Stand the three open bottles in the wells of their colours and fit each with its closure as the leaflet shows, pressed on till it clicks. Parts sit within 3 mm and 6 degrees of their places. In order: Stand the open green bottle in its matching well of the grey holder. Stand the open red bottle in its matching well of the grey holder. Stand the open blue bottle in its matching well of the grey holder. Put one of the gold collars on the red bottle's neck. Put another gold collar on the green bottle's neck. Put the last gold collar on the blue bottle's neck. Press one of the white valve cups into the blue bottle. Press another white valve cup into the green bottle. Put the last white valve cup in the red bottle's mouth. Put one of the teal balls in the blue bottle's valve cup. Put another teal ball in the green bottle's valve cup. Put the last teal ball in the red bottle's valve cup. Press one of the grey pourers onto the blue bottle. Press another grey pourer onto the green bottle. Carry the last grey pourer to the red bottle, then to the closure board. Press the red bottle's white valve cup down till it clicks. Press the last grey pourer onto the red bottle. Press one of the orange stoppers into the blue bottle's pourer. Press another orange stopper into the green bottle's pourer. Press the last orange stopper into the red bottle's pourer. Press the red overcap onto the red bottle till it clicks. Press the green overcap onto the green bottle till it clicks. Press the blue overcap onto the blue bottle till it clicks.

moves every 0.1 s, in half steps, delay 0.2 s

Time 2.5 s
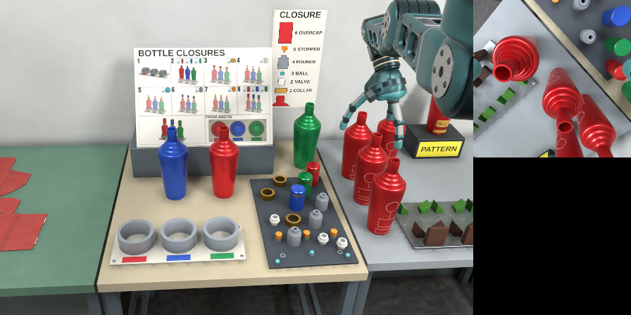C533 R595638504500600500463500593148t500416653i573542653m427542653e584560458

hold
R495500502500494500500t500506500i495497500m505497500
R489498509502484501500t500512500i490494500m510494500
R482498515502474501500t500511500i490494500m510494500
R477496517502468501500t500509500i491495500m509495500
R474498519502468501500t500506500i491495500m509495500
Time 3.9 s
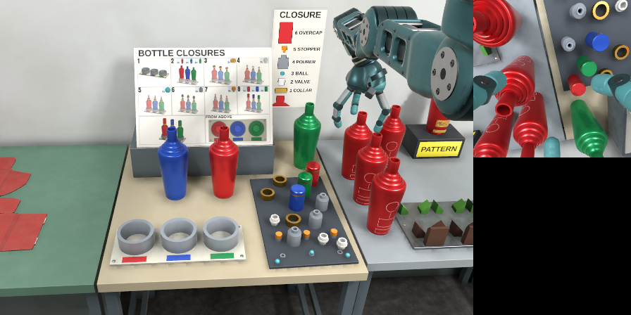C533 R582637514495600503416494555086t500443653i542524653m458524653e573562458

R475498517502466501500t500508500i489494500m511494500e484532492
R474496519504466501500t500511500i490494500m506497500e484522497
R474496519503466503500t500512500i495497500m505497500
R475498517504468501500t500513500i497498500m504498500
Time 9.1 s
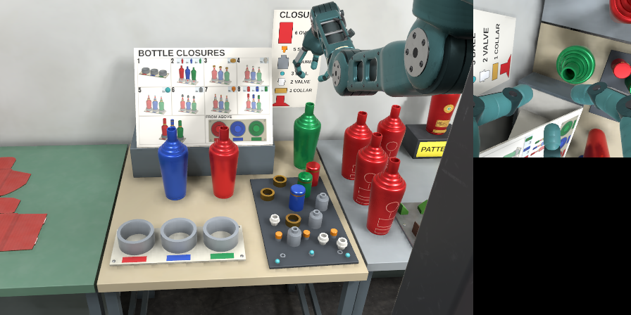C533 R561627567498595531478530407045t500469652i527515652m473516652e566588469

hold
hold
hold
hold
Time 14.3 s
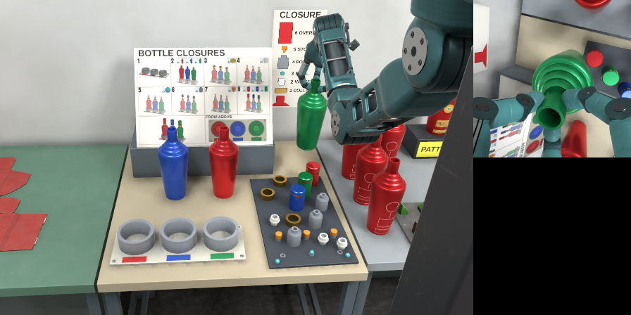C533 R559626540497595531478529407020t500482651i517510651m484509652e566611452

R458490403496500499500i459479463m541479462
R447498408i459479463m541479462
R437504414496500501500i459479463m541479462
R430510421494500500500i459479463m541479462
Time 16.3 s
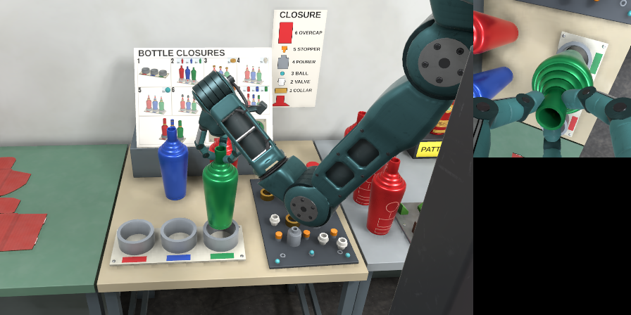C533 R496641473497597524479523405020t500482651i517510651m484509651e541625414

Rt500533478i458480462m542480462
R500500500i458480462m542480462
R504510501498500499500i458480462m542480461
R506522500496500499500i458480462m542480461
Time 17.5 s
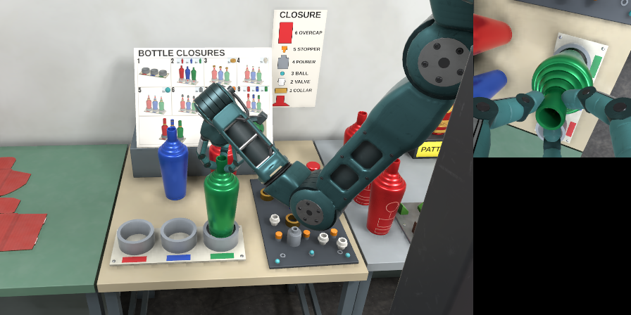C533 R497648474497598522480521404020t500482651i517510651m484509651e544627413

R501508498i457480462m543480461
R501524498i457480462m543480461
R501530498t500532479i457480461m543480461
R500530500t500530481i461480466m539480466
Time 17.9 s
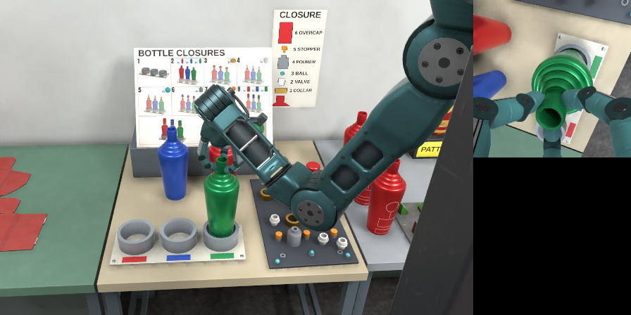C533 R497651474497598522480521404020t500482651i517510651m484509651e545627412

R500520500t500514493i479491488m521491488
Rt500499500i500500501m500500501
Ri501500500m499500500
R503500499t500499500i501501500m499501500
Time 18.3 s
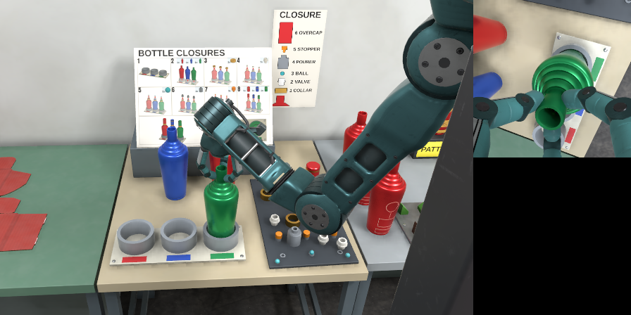C533 R497655474497597522480521404022t500481652i518510652m484509652e546628412

Rt500499499i501501499m499501499
R500498500t500497499i503501499m498501499
R500484500t500490500i508505500m491505500
R500464500t500490501i507504501m489506500
R501448504498498499500t500493501m493504500
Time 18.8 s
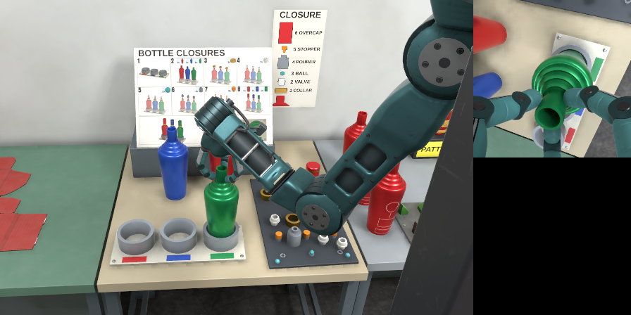C533 R497653474497597522480521404032t500476651i522513651m480512652e546628412

R500440511
R500436532496498499500
R500432555492496499500
R500432574488494498500
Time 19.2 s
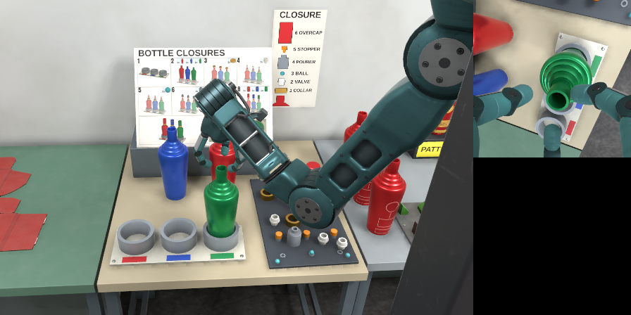C533 R497641477497598521481520404046t500469652i526515652m473516652e541624417

R500434585486492497500
R500436587486492497500
R500436587488492498500
R501436587490492499500
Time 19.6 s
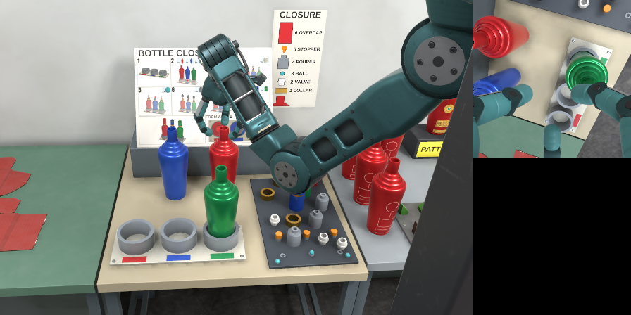C533 R497628492498599512486511402046t500469652i526515652m473516652e533612434

R501438587490492499500
R499438589492492499500
R499440589494492500500
R500444580496492499500
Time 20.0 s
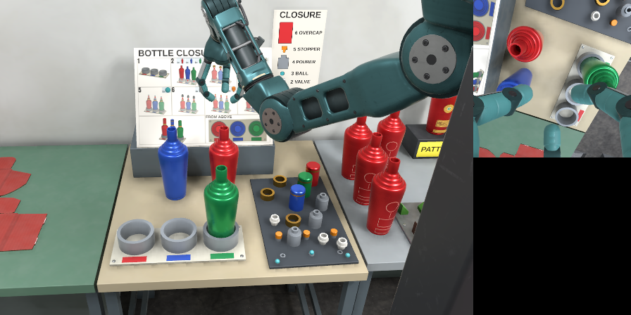C533 R497613513500600502493502400046t500469652i527515652m473516652e529593451

R499454563500494500500
R499472540
R499490515
hold
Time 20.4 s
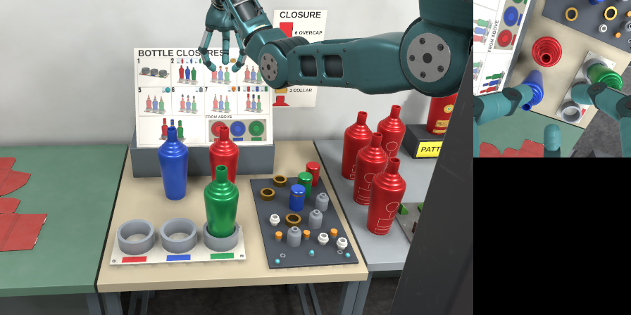C533 R497603527501600499497499400046t500469652i527515652m473516652e529575461

hold
hold
hold
R500504500
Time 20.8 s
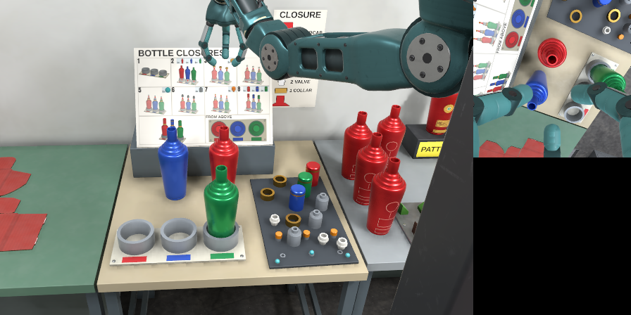C533 R497603527500600500497500400046t500469652i527515652m473516652e529576461

R500514500e500512500
R500526500e500526500
R500538500e500538500
R500548500e502544501
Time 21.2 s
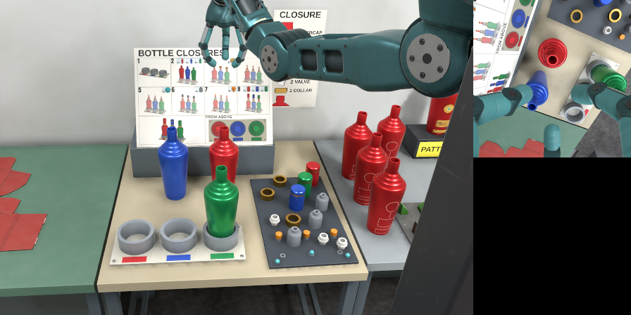C533 R497606527500600500497500400046t500469652i527515652m473516652e529579461

R500544500e502542501
R500540500e500540500
R500540500e500540500
R500538500e499538502
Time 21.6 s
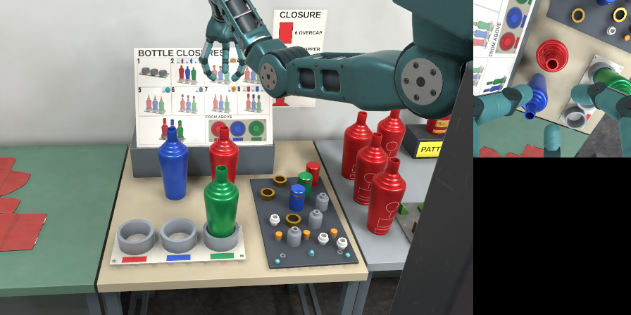C533 R497615527500600500497500400046t500469652i527515652m473516652e529588461

R500540500e500540500
R500540500e500540500
R500540500e500540500
R500538500e500538500
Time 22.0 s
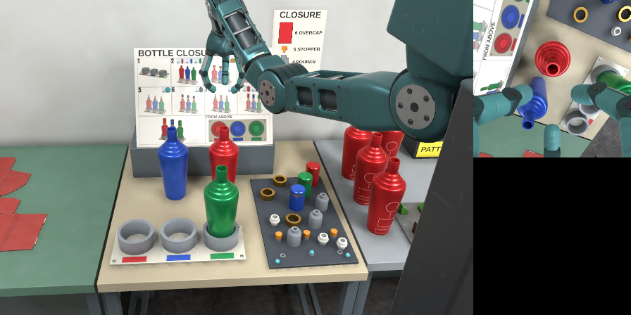C533 R497625527500600500497500400046t500469652i527515652m473516652e529597461

R500538500e502538501
R500536500e499538502
R500540500e500540500
R500538500e502538501
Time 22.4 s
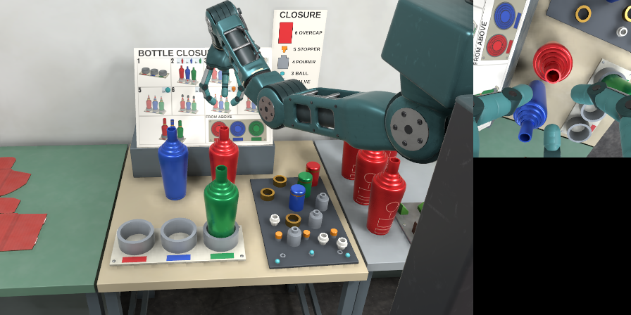C533 R497633527500600500497500400046t500469652i527515652m473516652e529605461

R500536500e502536501
R500528500e499532502
R503518499e499526504
hold
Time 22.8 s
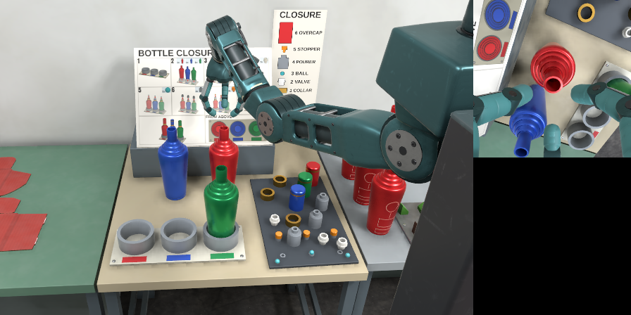C533 R497641527500600500497500400046t500469652i527515652m473516652e529613461

R500500500
hold
hold
hold
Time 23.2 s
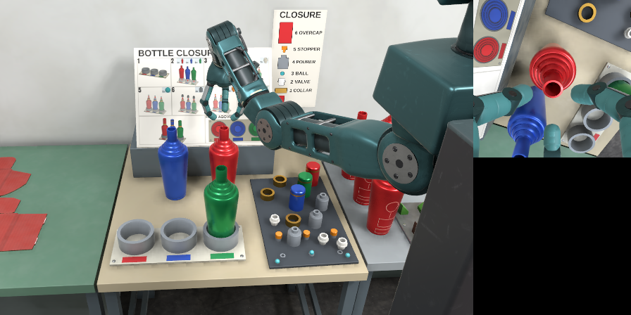C533 R497642527500600500497500400046t500469652i527515652m473516652e529615461

R500526500
R502548501t500502500i498499500m501499500
R502554501i496498499m503498500
R500548500t500512496i484491494m515491495
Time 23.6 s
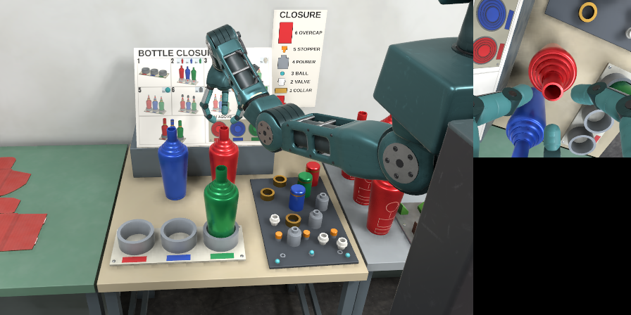C533 R497649527500600500497500400044t500470652i526515652m473516652e530618460

R500538500t500503500i497498500m502499500
R500528500499498502500t500503501i499499501m502499501
R500516500t500500502i506503503m495503503
R500506500500500500500t500503501
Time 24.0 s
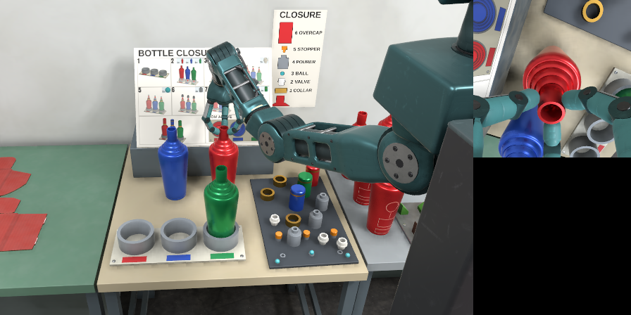C533 R497656527500600500498500400032t500475652i520512652m478512652e531622459

Rt500504500
Rt500504500
Rt500505500
Rt500504500
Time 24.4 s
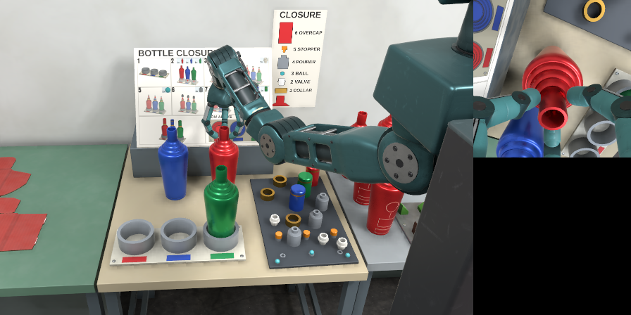C533 R497657527500600500497500400033t500479652i523513652m477514653e531623459

Rt500507497i490494496m510494496
Rt500519489i473485485m527484485
Rt500530480i461478470m539478470
R500494500t500531477i461478466m539478466
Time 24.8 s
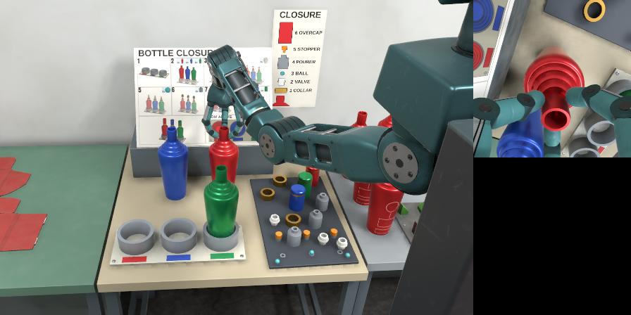C533 R497657527500600500498500400022t500484651i518511651m481511651e531623459

R500476500t500530478m538478467
R501456498
R495450490t500528480
R486454478t500527482i461477466m537479468
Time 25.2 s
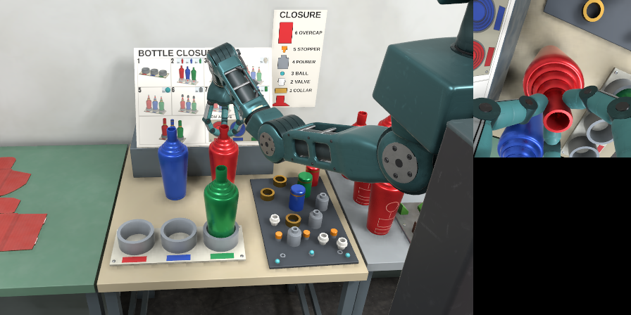C533 R497651527500600500497500400019t500487649i518511651m483510650e531621459

R467460455
R450468432
R438478421
R433480418
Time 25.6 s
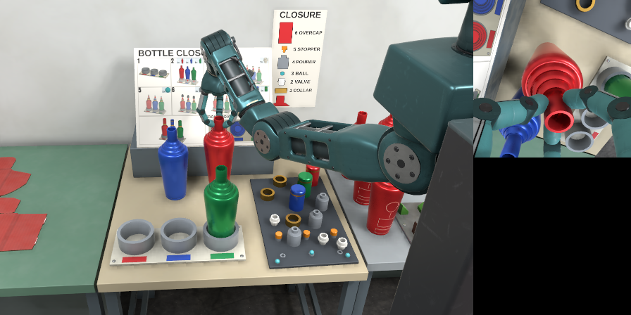C533 R489644516500600500497500400019t500487649i518511651m483510650e525620456

R429482418
R428484420
R427486424
R424486425
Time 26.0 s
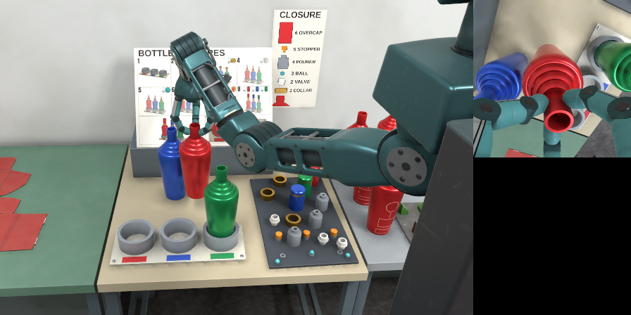C533 R475642500500600500498500400019t500487649i518511651m483510650e516621446

R423488424
R423492424t500526482i460477465m538479468
R423496424
R426498428m538480468
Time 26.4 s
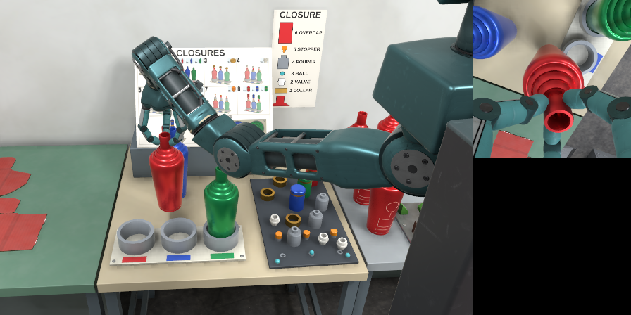C533 R456640482500600500497500400019t500487649i518511651m483510650e506615436

R435502437
R449504451m538480468
R471502473i460477464m538480468
Rm538480468
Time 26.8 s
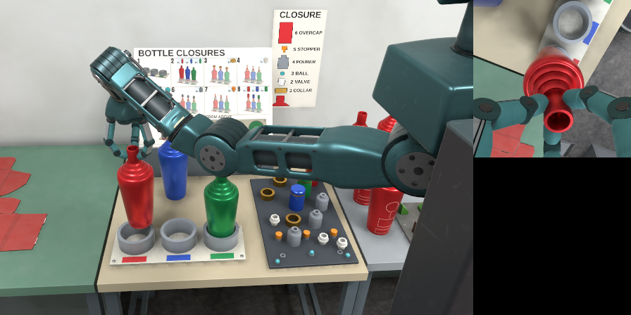C533 R443641470500600500497500400019t500487649i518511651m483510650e499608428

Rm538480467
R504496501m538480468
Rt500526483m538480468
R501496503496500501500m538480468
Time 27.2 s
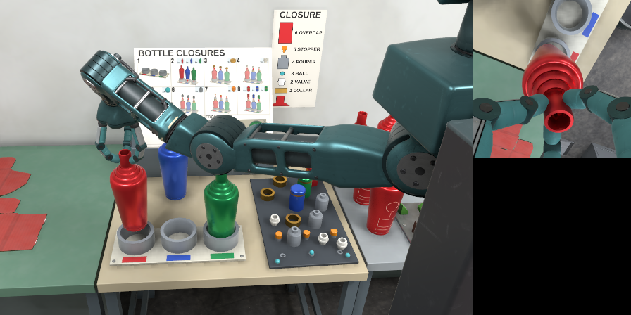C533 R442641469500600500497500400019t500487649i518511651m483510650e498607427

R502498507491500501500m538480468
R504504508491500501500m538480468
R504514506494500500500m538480468
R501524503496500501500m538481468
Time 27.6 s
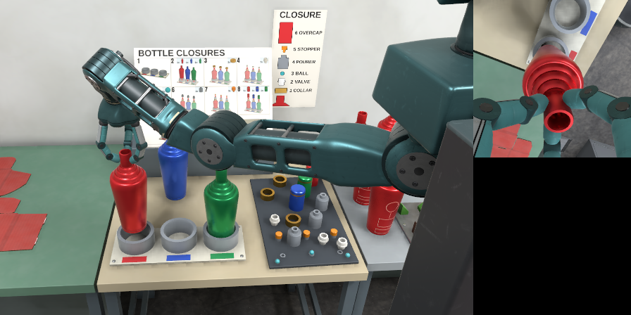C533 R442643470500600494497494400019t500487649i518511651m483510650e499605429

R500528500m538481468
R501518498t501525483m538481468
Rt501525483m538481468
Rt501525483m538481467
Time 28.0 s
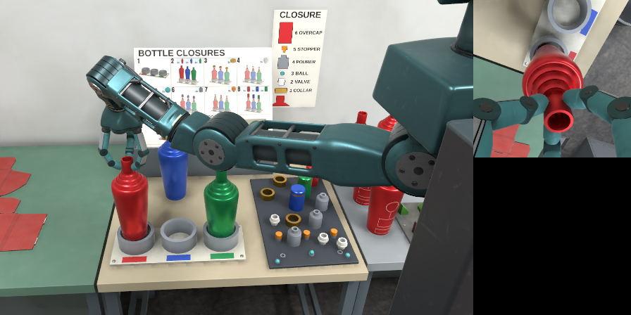C533 R442648470500600493497493400019t500487649i518511651m483510650e500607429

Rt501525483i460477463m538481467
Rt501525483m538481467
Rt501525483m538481467
Rt501525483m538481467
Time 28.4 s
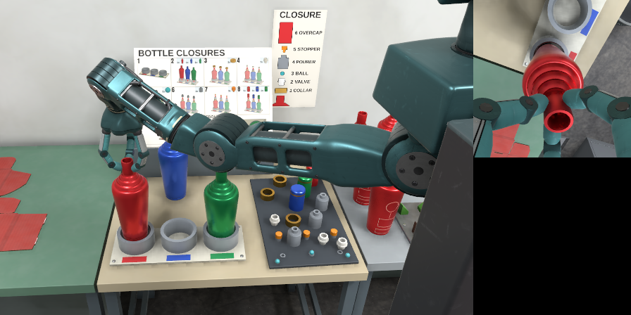C533 R442648470500600493497493400019t500487649i518511651m483510650e500607429

R502494501t501525483m539481467
Rt501525484m539481468
Rt501525484m539481468
R503496499t501525484m539481468
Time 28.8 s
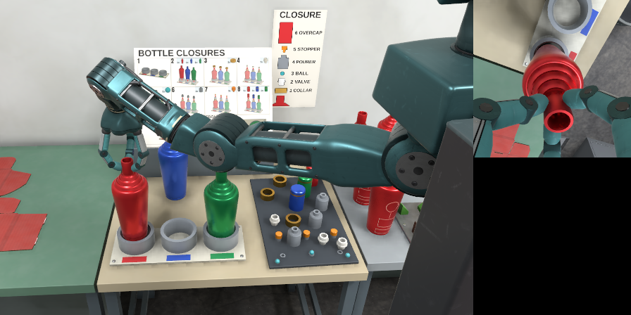C533 R442648471499600493497493400019t500487649i518511651m483510650e500607430

Rt501525484m539481468
R501506498t501525484m539481468
R501520498t501525484m539482468
R503530499t501525484m539482468
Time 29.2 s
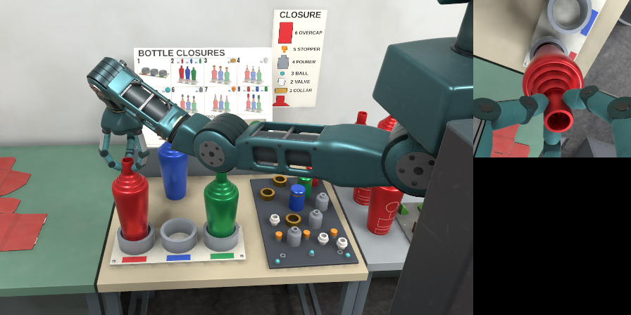C533 R442649470500600493497493400019t500487649i518511651m483510650e500608429

R502528501t501525484i460477462m539482468
R502522501t500513493i476486485m522490487
R500510500t500500499i499500500m501500500
Rt500499500i501500500m499500500
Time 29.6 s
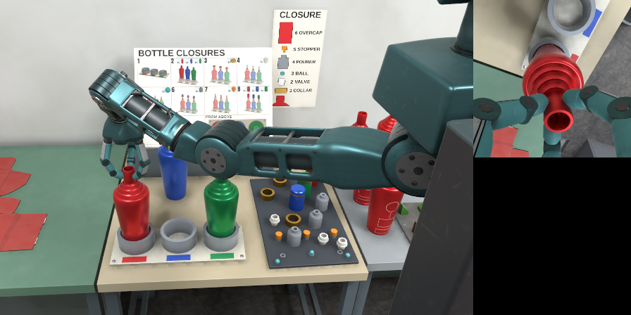C533 R442655471499600493497493400020t500486649i519511651m483510650e501611429

R503500499t500499500i501500500m499500500
R503498499t500499500i501500500m499500500
R500498500t500498500i501501500m499501500
R500488500t500487501i507504500m493504500
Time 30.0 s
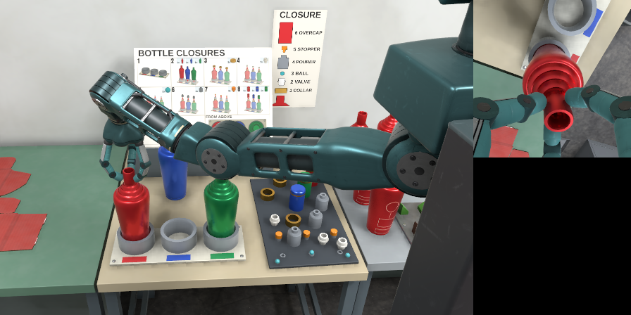C533 R443655470499600493497493400025t500484650i521512651m480511651e501611429

R500470500t500486502i507504501m490505501
R502456501i505503501m490506501
R503450503m497502501
R507456515502498501500t500498501m501499501
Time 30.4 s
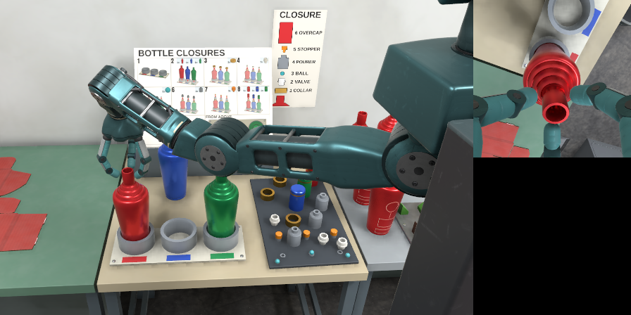C533 R443648470499600493497493400046t500471652i527516652m471517652e500608429

R512468534506498502500
R521480556509498503500
R529486576513498506500
R533492588516496510500
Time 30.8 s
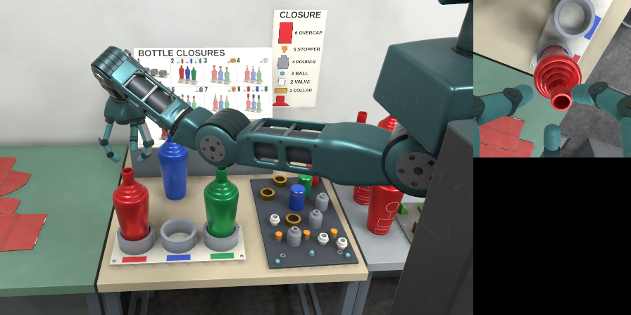C533 R445642478498600497499497400046t500469652i527516652m473516653e501606433

R536498591516496510500
R536502591516496508500
R534504592514496507500
R532504590510496508500
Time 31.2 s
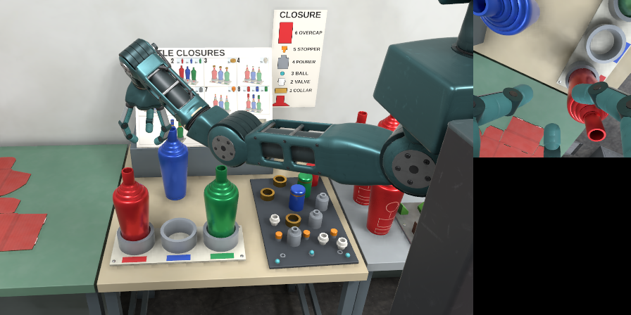C533 R452641498491599508502509400046t500469652i527516652m473516653e507612441

R534504592509496505500
R532504585507496505500
R526504571
R518502546504498501500
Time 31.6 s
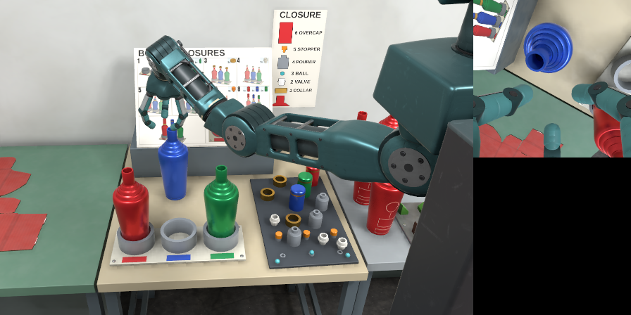C533 R459642517487598514504515401046t500469652i527516652m473516653e514609450

hold
R499500502
hold
hold
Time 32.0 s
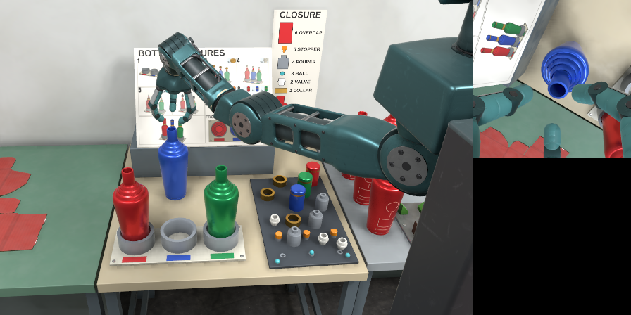C533 R461642523486598515505516401046t500469652i527516652m473516653e516606452

hold
hold
R500500500
hold
R499500502
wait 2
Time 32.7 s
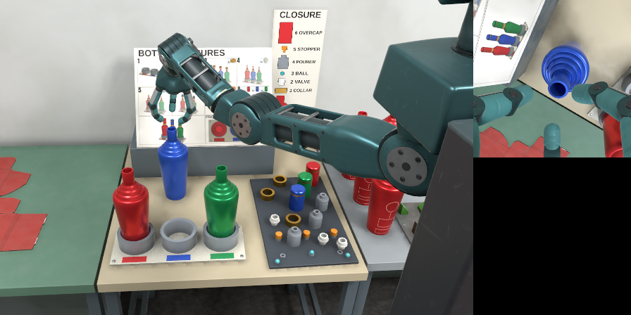C533 R461642523486598516505516401046t500469652i527516652m473516653e515606452

R500522500
R498544499
R498554499
R498548499t500503500i498499500m503498500
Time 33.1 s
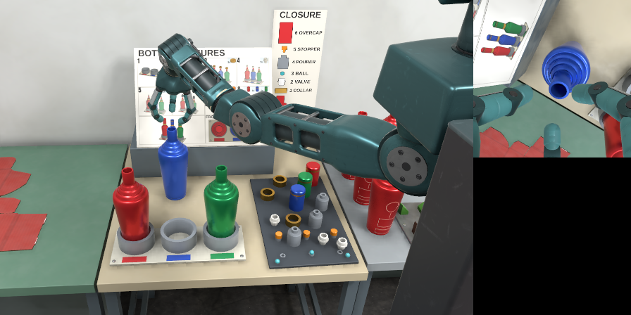C533 R461646524486598516505516401046t500469652i527516652m473516653e516608452

R501540498t500505500i496498500m505497500
R500528500t500505500
R500514500t500505500i496498500m505497500
Rt500505500i496498500m505497500
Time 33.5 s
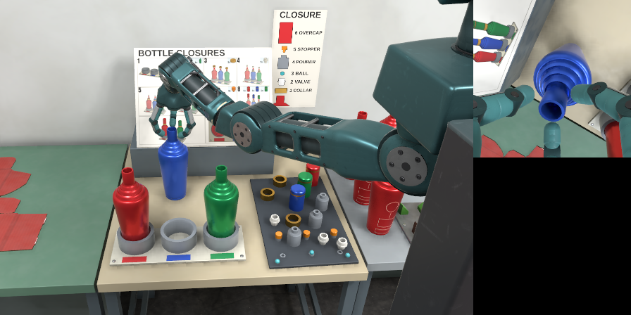C533 R461655524486598516505516401039t500473652i525515652m476514653e516612451

Rt500505500i496498500m505497500
Rt500505500i496498500m505497500
Rt500505500i496498500m505497500
Rt500500499i496498500m501500499
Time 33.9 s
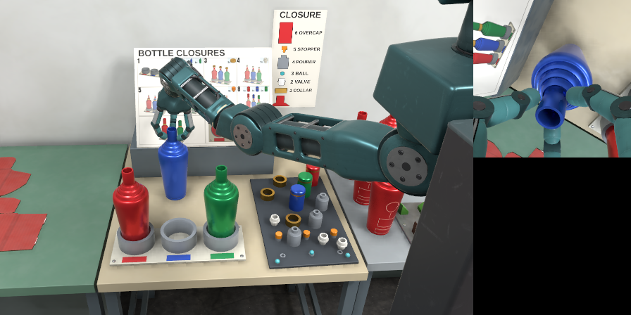C533 R461656524486598516505516401027t500479653i520512652m481511653e516612451

Rt500499499i498499500m500500499
Rt500515493i483490491m520489489
R500498500t500527486i471483480m532481478
R500484500t500525487i473484481m531482479
R500468500t500527485i469482477m533481475
